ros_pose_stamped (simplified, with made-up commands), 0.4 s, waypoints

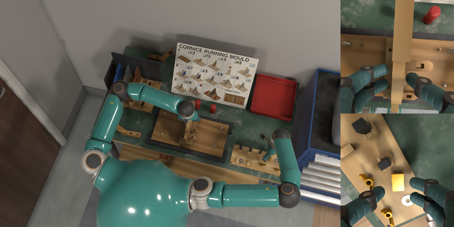R 411 -504 58, 0 0 -100, 90 -44 0, 34, tips 0 -26 146, 12 25 147, -12 25 146. L 442 -84 177, 27 0 -96, 2 -100 1, 23, tips 0 21 145, 12 -20 146, -12 -20 147. Base. Camera -263 -248 1718, 41 15 -90, 28 -96 -3
right_pose: {position: {x: 0.4111, y: -0.5045, z: 0.0580}, orientation: {x: 0.848, y: 0.530, z: -0.001, w: 0.001}}
right_gripper: {position: 0.0337}
right_thumb: {thumb_x: 0.0000, thumb_y: -0.0258, thumb_z: 0.1456}
right_index: {index_x: 0.0115, index_y: 0.0250, index_z: 0.1466}
right_middle: {middle_x: -0.0115, middle_y: 0.0249, middle_z: 0.1465}
left_pose: {position: {x: 0.4417, y: -0.0841, z: 0.1772}, orientation: {x: 0.991, y: 0.010, z: 0.134, w: 0.002}}
left_gripper: {position: 0.0233}
left_thumb: {thumb_x: 0.0000, thumb_y: 0.0206, thumb_z: 0.1453}
left_index: {index_x: 0.0115, index_y: -0.0198, index_z: 0.1463}
left_middle: {middle_x: -0.0115, middle_y: -0.0199, middle_z: 0.1465}
base: {forward: 0.0000, left: 0.0000, turn_left: 0.000}

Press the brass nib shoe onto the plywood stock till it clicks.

right_pose: {position: {x: 0.4119, y: -0.5046, z: 0.0249}, orientation: {x: 0.848, y: 0.530, z: -0.002, w: 0.001}}
right_gripper: {position: 0.0335}
right_thumb: {thumb_x: 0.0000, thumb_y: -0.0259, thumb_z: 0.1456}
right_index: {index_x: 0.0115, index_y: 0.0251, index_z: 0.1466}
right_middle: {middle_x: -0.0115, middle_y: 0.0243, middle_z: 0.1464}
left_pose: {position: {x: 0.4416, y: -0.0841, z: 0.1772}, orientation: {x: 0.991, y: 0.010, z: 0.134, w: 0.002}}
left_gripper: {position: 0.0236}
left_thumb: {thumb_x: 0.0000, thumb_y: 0.0207, thumb_z: 0.1452}
left_index: {index_x: 0.0115, index_y: -0.0199, index_z: 0.1463}
left_middle: {middle_x: -0.0115, middle_y: -0.0201, middle_z: 0.1465}
base: {forward: 0.0000, left: -0.0001, turn_left: 0.000}
